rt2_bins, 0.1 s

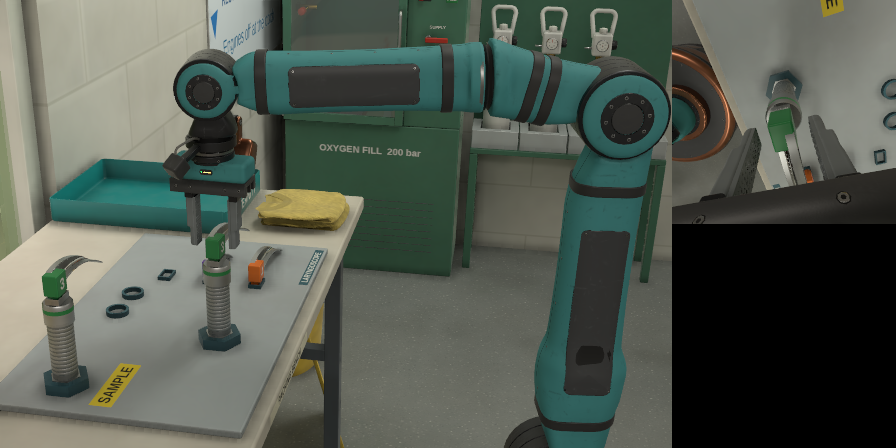R 569 123 182, 0 0 -100, 100 3 0, 46. Camera 95 1266 701, 23 -90 -38, -97 -25 1

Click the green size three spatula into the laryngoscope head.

0 125 127 135 129 119 136 148
